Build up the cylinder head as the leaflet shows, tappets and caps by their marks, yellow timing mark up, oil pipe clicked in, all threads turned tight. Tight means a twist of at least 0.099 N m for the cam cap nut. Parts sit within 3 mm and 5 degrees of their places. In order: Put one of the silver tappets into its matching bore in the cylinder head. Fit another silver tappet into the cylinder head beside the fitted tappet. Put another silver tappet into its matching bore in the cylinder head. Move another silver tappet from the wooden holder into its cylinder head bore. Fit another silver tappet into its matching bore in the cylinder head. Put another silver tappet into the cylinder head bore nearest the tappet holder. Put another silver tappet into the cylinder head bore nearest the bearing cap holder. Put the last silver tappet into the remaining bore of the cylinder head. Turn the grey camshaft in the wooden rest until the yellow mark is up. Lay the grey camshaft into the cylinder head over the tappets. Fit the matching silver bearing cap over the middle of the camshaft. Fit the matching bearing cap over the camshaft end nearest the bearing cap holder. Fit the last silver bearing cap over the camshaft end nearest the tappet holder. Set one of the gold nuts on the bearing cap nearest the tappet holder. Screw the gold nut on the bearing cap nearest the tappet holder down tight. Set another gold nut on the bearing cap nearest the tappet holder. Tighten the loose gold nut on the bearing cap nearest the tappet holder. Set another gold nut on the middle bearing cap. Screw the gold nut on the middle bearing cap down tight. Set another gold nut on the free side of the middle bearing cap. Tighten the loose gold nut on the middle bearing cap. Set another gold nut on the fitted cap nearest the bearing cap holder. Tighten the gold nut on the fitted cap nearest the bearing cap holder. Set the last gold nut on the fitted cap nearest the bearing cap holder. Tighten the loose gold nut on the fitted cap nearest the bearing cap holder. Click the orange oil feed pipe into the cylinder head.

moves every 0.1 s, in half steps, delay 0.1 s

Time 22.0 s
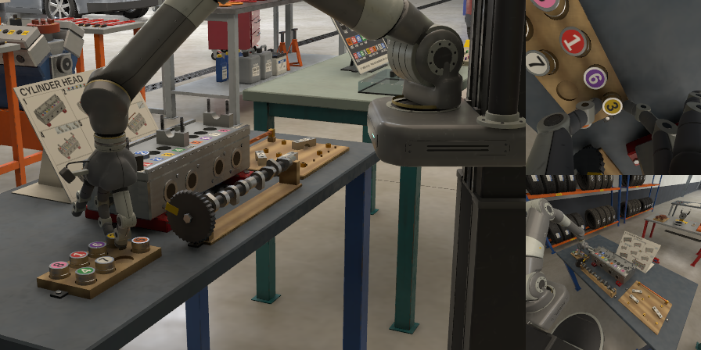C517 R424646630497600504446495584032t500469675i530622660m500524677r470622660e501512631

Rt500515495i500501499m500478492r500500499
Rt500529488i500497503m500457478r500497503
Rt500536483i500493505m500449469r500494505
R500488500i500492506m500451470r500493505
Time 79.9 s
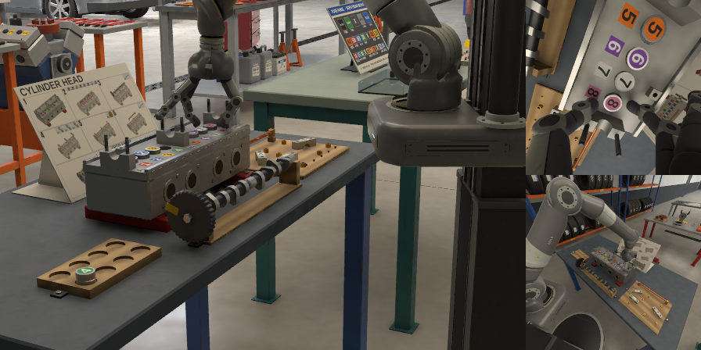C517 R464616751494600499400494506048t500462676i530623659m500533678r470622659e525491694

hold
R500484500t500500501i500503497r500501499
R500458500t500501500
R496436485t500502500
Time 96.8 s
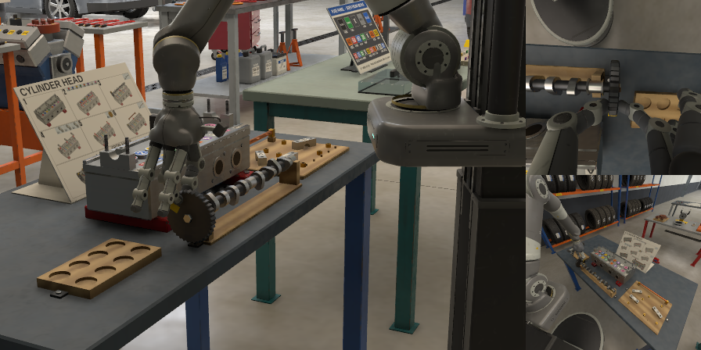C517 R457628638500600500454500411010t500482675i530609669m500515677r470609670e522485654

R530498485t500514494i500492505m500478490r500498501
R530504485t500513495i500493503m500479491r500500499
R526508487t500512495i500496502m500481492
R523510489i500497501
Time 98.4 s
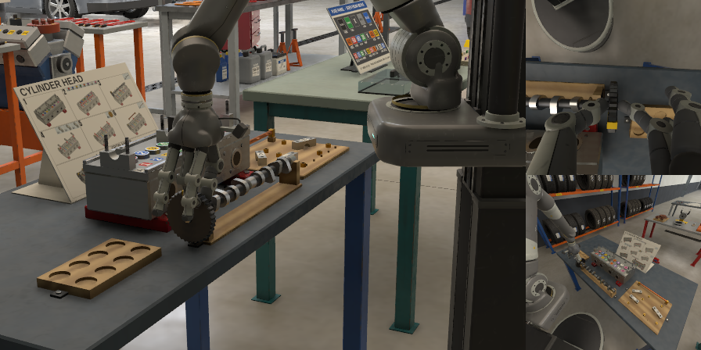C517 R466625633500600500452500412017t500478675i530595676m500519678r470602674e529480652

R518446554500562500500i500519489m500505500r500511492
R521454563500572500500i500517489r500510493
R521462561500568498500i500514490r500511491
R515474546500552498500i500510492r500510492
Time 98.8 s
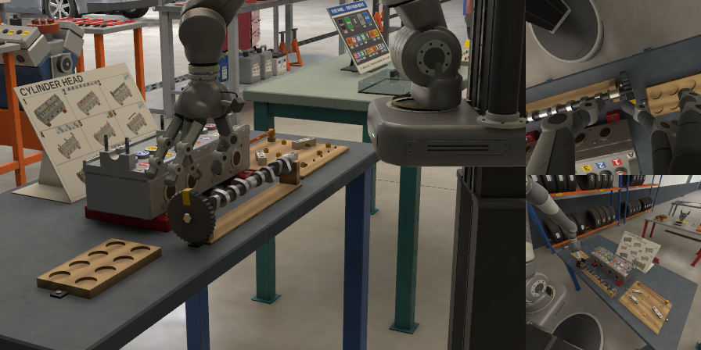C517 R470615643499600500422499437027t500474675i530613666m500524678r470614666e539475654

R509484529500536500500i500507494r500507494
R504492515500518500500
Rr500502498
hold
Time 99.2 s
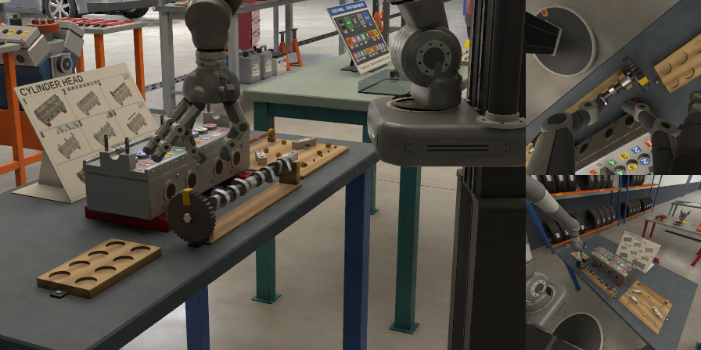C517 R472610650499600499407499463028t500474675i530624658m500524678r470624658e544473656

hold
Rt500496502i500499501m500503502r500499501
Rt500481506i500491507m500519505r500491507
Rt500457507i500479515m500542506r500478516
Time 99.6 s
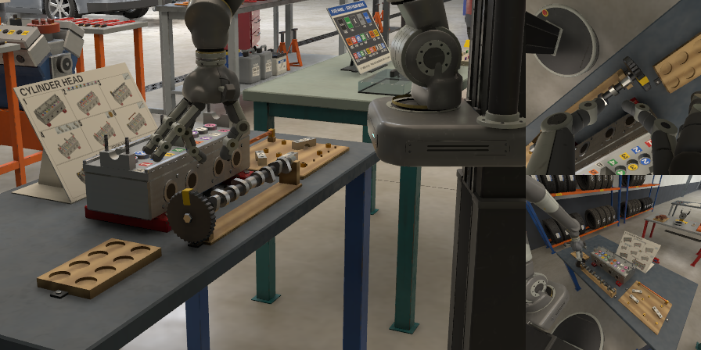C517 R472610650500600500407500462036t500469677i530622659m500529680r470623659e544473656

Rt500442500i500472518m500551501r500472518
Rt500453496i500475514m500548495r500474514
Ri500484508
Rt500483494
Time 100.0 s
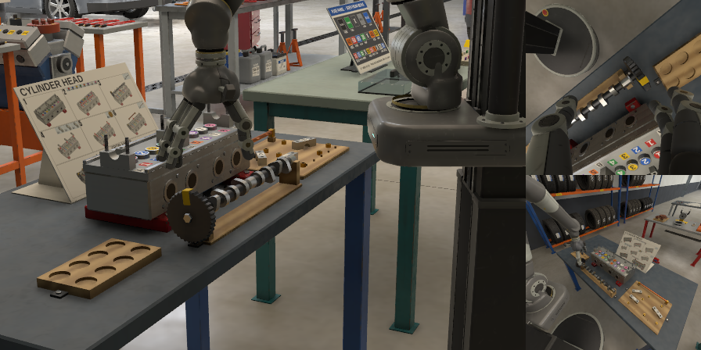C517 R472610650500600500407500462139t500419680i530595676m500581681r470595676e544473655

Rt500490497
Rt500494498m500502499
R501500506500506500500t500506499i500491500m500492499r500490500
R505500513500514500500t500512500i500487500m500489500r500487501
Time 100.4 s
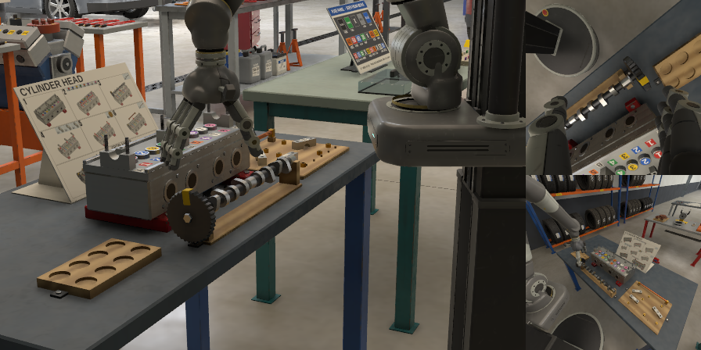C517 R472610651500600500407500463152t500407676i530591678m500590678r470590678e544473655

R506500519500520500500m500489499r500488500
R508500521500524500500t500509499i500489500m500489500r500488500
R509500525500528500500t500508500i500489500m500488500r500489500
R509500529500534500500t500507500i500488500m500488500r500489500
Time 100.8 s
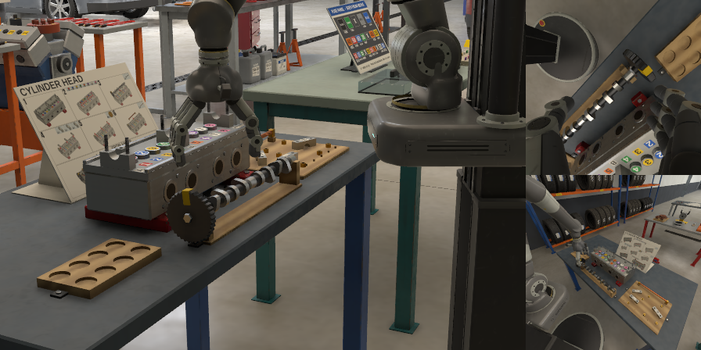C517 R474611655500600500402500479130t500421676i530575678m500574678r470574678e545472656

R510500533500538500500t500507500i500489500m500488500r500488500
R512500534500538498500t500507499i500489500m500488500r500489500
R512502534500538500500t500508499i500488500m500488500r500488500
R510504533500538500500t500508499i500489500m500488500r500488500
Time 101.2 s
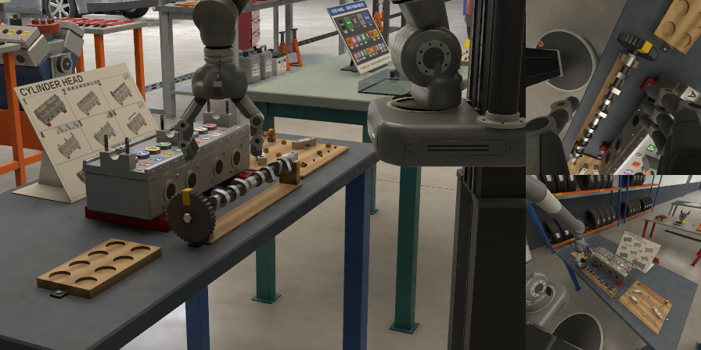C517 R476611662500600500400500508107t500429676i530561678m500560678r470560678e546472657

R511506531500536500500t500509500i500488500m500488500r500488500
R509510529500532500500t500510500i500488500m500488500r500488500
R508514523500526500500t500511500i500488500m500488500r500488500
R508520519502522500500t500511500i500488500m500488500r500488500
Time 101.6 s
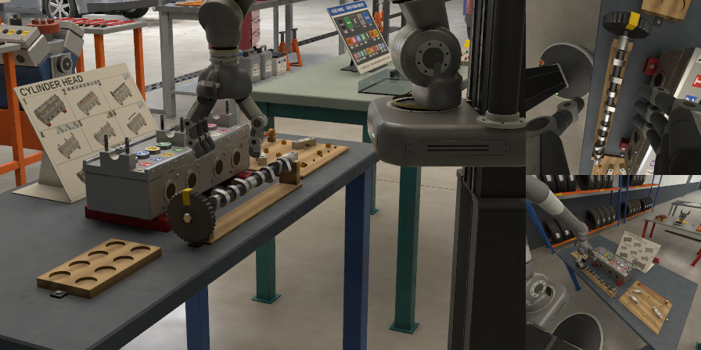C517 R479613669500600499407500536081t500440676i530546678m500544678r470544678e546472658

R504524515502518500500t500511500i500495500m500495500r500495500
R503522510500512500500t500512500i500495500m500495500r500495500
R501522506500506500500t500512500i500496500
R502522504t500512500
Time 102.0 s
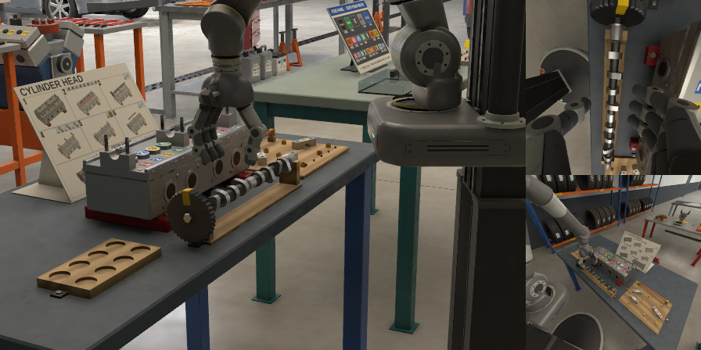C517 R479618672500600500411500545063t500451676i530539678m500537678r470538678e543473659

R502522502500502500500t500503499i500497499m500497499r500497499
R502520500t500515497i500490498m500491498r500491498
R500518500t500501500i500499500m500499500r500499500
R500518500t500513498i500494499m500495499r500495499
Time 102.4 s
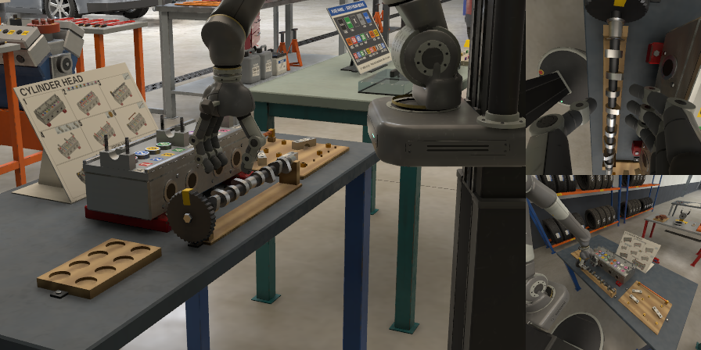C517 R479622672500600500412500547046t500462675i530532677m500532677r470532677e539475659

R500514500t500499501i500504501m500505501r500505501
R500506498t500499501
hold
hold
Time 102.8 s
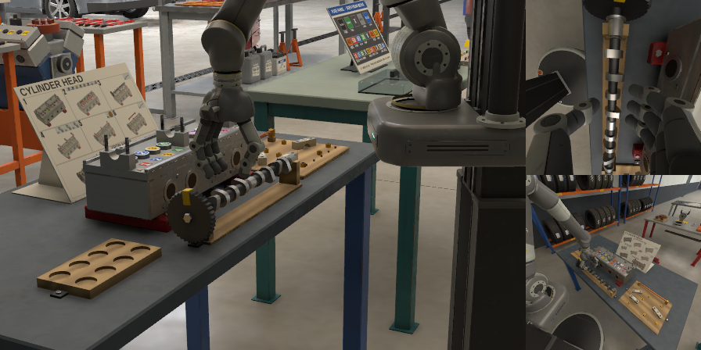C517 R480625672500600500411500547047t500464675i530534678m500535678r470535678e536476659

hold
R500514500
R500526500
R500530500
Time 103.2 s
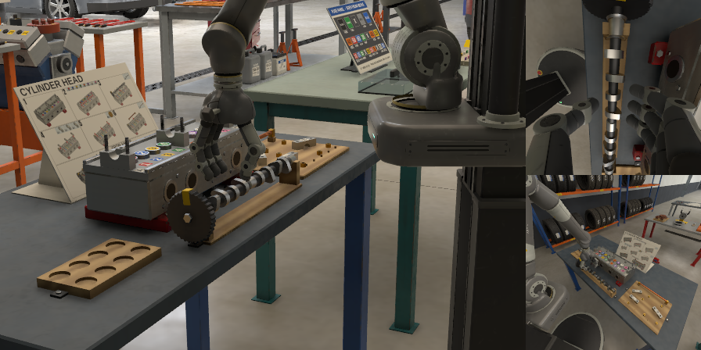C517 R480628672500600500411500547049t500463676i530535678m500536678r470536678e534477659

R500530500
R502530500
R500528500
R500528500
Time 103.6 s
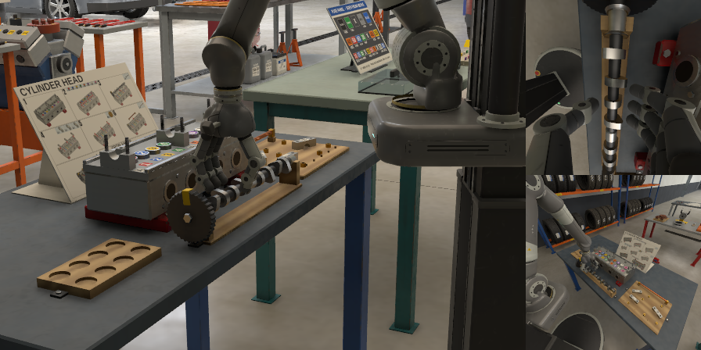C517 R480634672500600500411500546049t500463676i530535678m500536678r470536678e530479659

R500524500
R502514500
hold
hold
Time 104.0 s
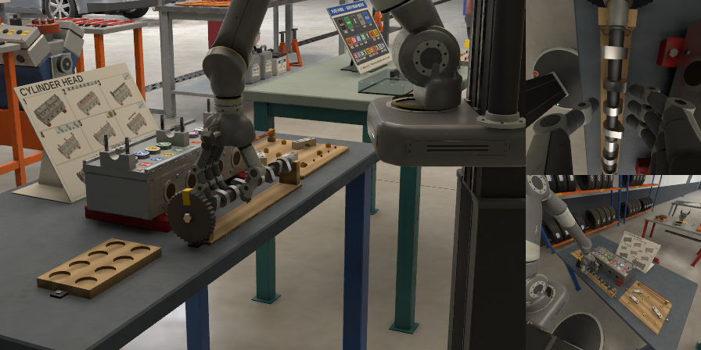C517 R480638672500600500411500547049t500463676i530535678m500536678r470536678e526482660

R500500500
Rt500504500i500496500m500496500r500496500
Rt500505500i500495500m500495500r500495500
Ri500495500r500495500
Rt500505500i500495500m500495500r500495500
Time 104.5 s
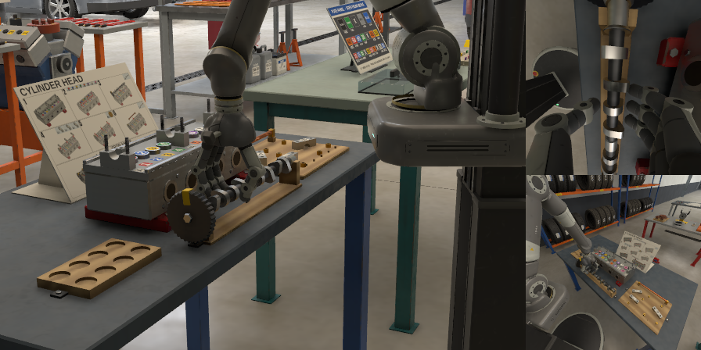C517 R480638672500600500411500546043t500466676i530532678m500532678r470532678e526482660

Rt500505500i500495500m500496500r500495500
Rt500505500i500495500m500496500r500495500
Rt500505500i500495500m500496500r500495500
Rt500505500i500495500m500496500r500495500
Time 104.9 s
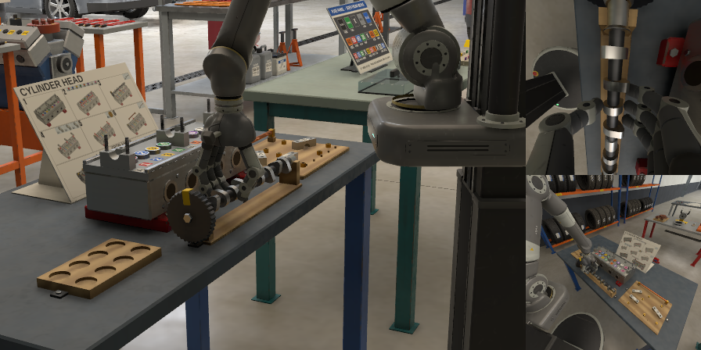C517 R480638672500600500411500546033t500471676i530526678m500528678r470527678e526482660

Rt500499500i500500499m500496500r500495500
Rt500499500m500501500r500495500
Rr500499500
Rt500516495i500491498m500493498r500495498
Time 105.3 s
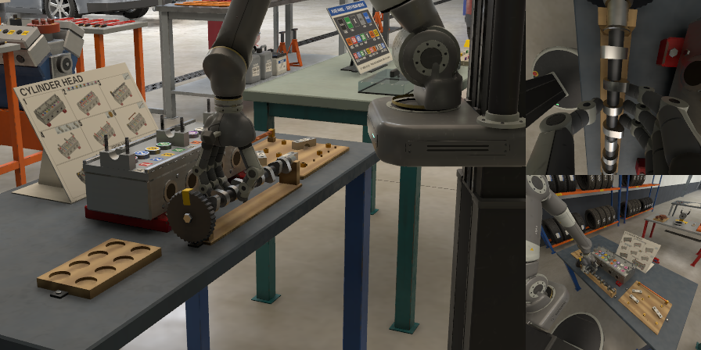C517 R480638672500600500411500547033t500470676i530526678m500527678r470522678e526482660

Rt500527490i500485497m500486496r500489496
Rt500529488i500484496m500485495r500487495
R500496500t500528488i500483495m500484495
R500484500t500531486i500481494m500482494r500487495
R498468500t500534483i500479492m500479493r500486494
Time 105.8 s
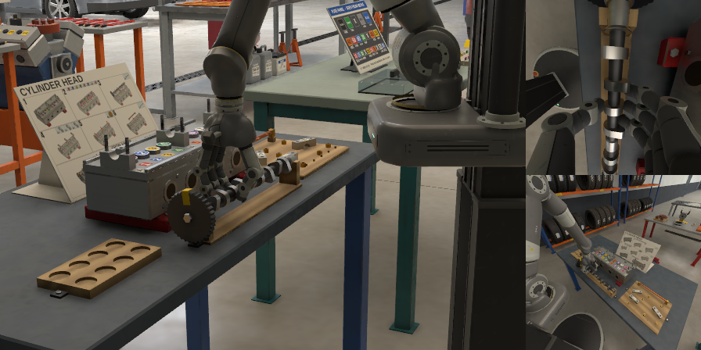C517 R480638672500600500412500547028t500474675i530525678m500526678r470520677e526482660

R498452500t500536482r500483494
R500442500
R500414500
R500398502
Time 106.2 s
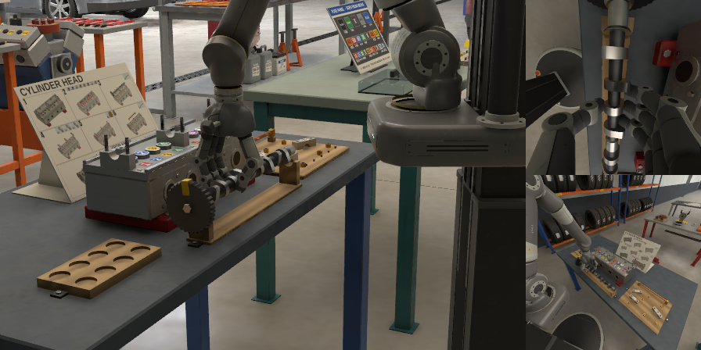C517 R480631672500600500411500546028t500475675i530525678m500526678r470519677e532478659

R500396500
R500400500
R494400503
R487404507
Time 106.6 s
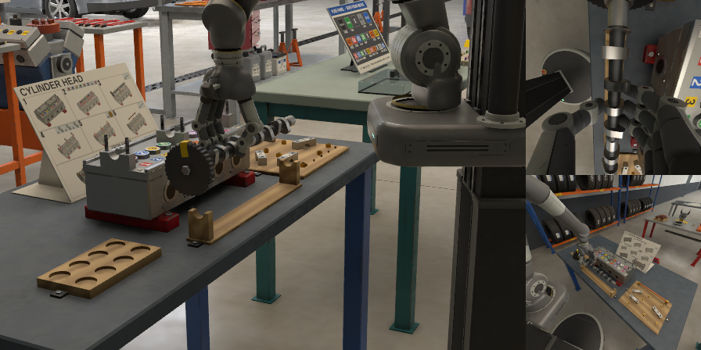C517 R480611672500600500411500547028t500475675i530525678m500526678r470519678e548471658

R468416517
R447432526
R430458536
R421480540
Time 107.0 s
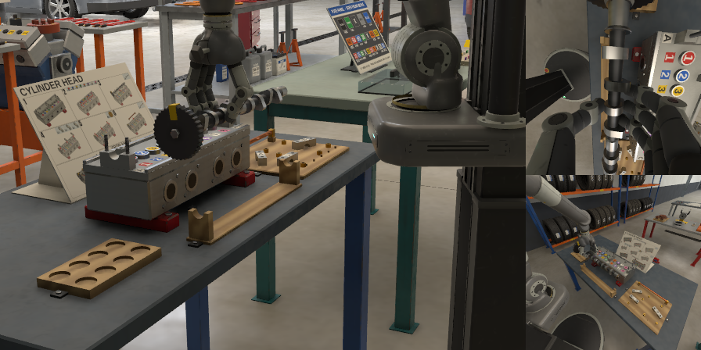C517 R473594675500600500411500546028t500475675i530525678m500526678r470519678e553470659

R421490542
R421490542
R423490542
R423490542
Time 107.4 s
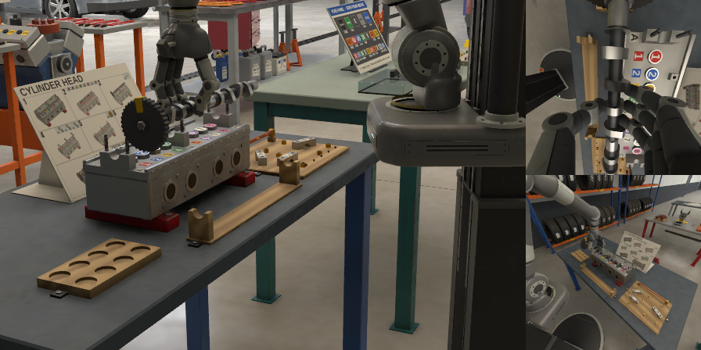C517 R455593684501600500411501546028t500475675i530525678m500526678r470519678e538475661

R423490542
R427490538
R451500525
R477510511
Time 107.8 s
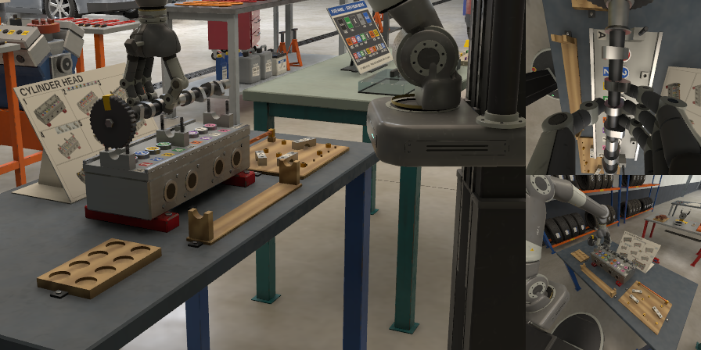C517 R438594694501600500411501546028t500475675i530525678m500526678r470519678e523484665

R494504501
R500490500
R502484500
hold
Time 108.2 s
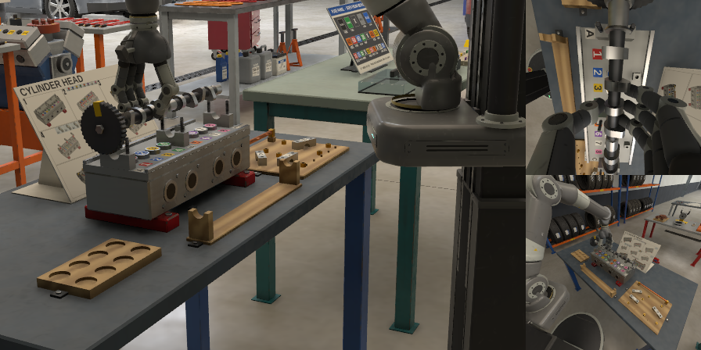C517 R435597695501600500411501546028t500475675i530525678m500526678r470520678e520487666

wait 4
R504486500
hold
hold
hold
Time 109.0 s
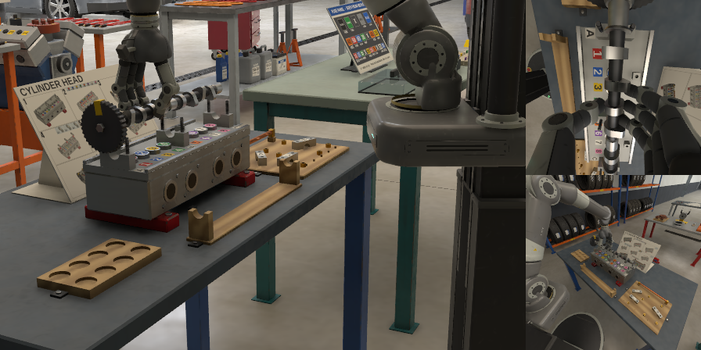C517 R435597695500600500411500546028t500475675i530525678m500526678r470520678e520486666

R504498498503500508500
R506508497506500515500
R511512495506500515500
R509512495507500513500
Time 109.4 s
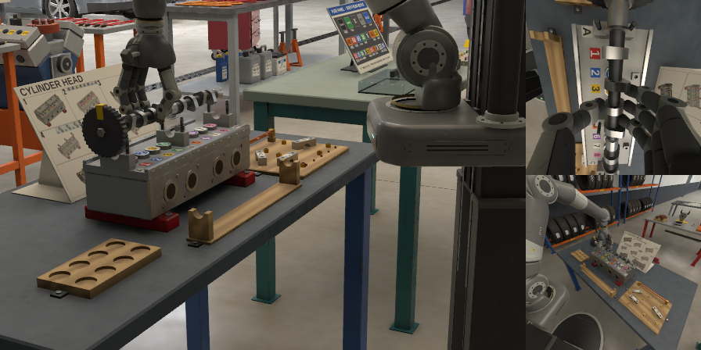C517 R435600695494600503412493546028t500475675i530525678m500526678r470520678e522485665

R504518496505502509500
R502522498
R502516500
R504510500
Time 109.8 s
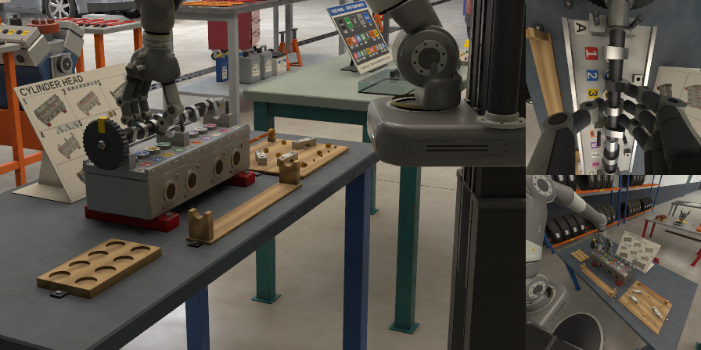C517 R436607695489599506413487547028t500475675i530525678m500526678r470519678e523484663

R504504500
R502504498
R502504498
R502504498
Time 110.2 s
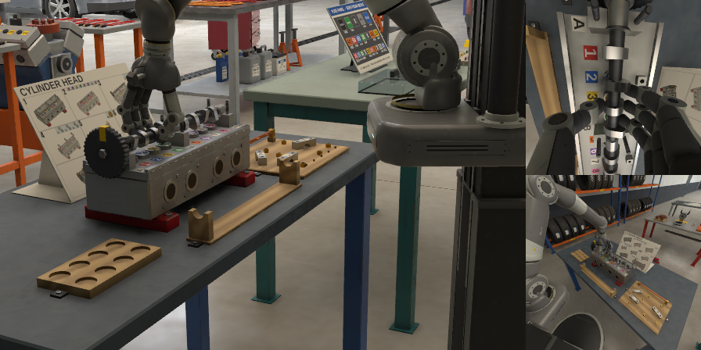C517 R436611695489599506413487547028t500475675i530525678m500526678r470519678e521486664

R502498500
hold
hold
R502498498t500519493i500489497m500489497r500491497
Rt500499500i500499500m500499500r500499500
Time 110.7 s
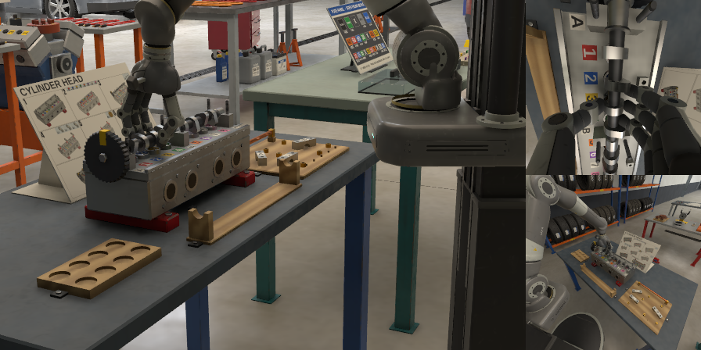C517 R436613695489599506413487547028t500475675i530525678m500526678r470519678e520486664

R502496498t500498500i500501500m500501500r500501500
R502492500t500498500i500503500m500503500r500503500
R504478500t500497500i500504500m500504500r500504500
R504462500t500493500i500507500m500508500r500512500
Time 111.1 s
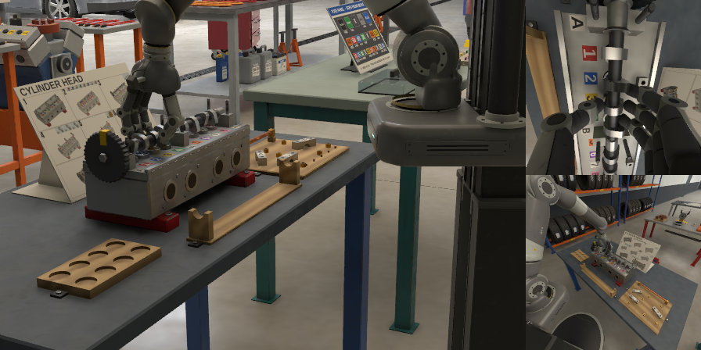C517 R436612695488599506413487547033t500472676i530528679m500528678r470521678e520486664

R504452502t500489500i500510499m500508500r500517500
R507448509t500491500i500508499r500516500
R517454524t500495500i500504500r500507500
R530462540i500500499r500501500
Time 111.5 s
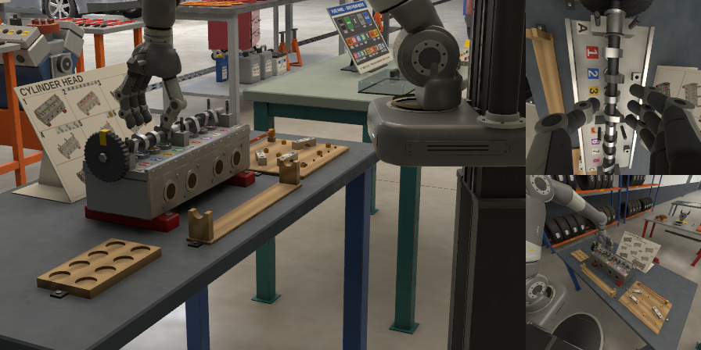C517 R437601696488599506413487547050t500462676i530538678m500536679r470538678e527482664

R537472548i500499500r500498500
R537480550
R532486542
R523490531
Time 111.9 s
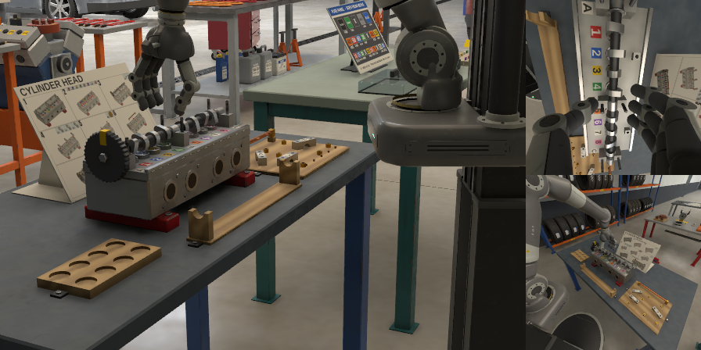C517 R444595705488599506413487547052t500462676i530537678m500537678r470537678e531479667

R510494517
hold
hold
hold
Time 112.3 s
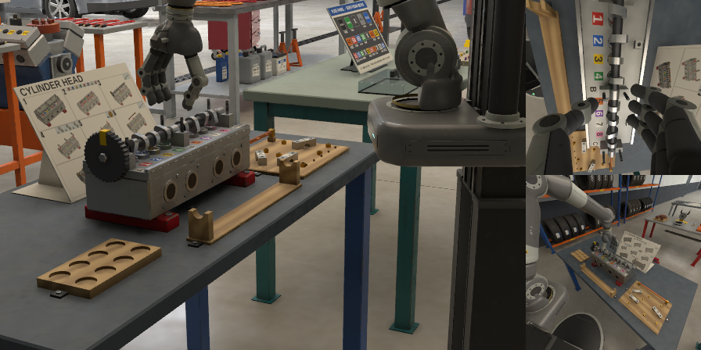C517 R447594710488599506413487547052t500462676i530537678m500537678r470537678e533478668

hold
hold
hold
R498500500
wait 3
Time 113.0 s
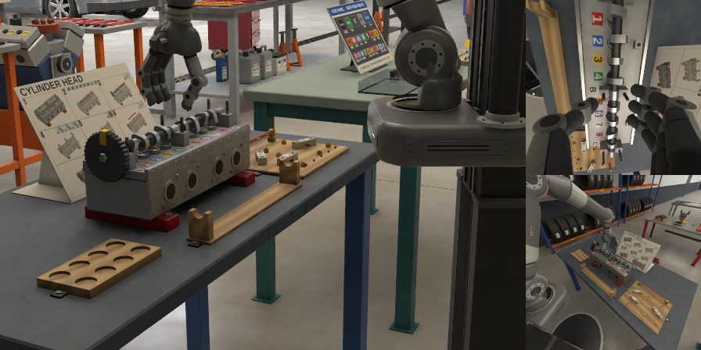C517 R447594710489599506413487547052t500462676i530537678m500537678r470537678e533478668

Rt500497501i500504501m500503500r500504501
Rt500484504i500520502m500515503r500520502
Rt500464505i500555498m500535504r500554498
Rt500452500i500572486m500543501r500572486
Rt500462497i500565477m500539496r500565477
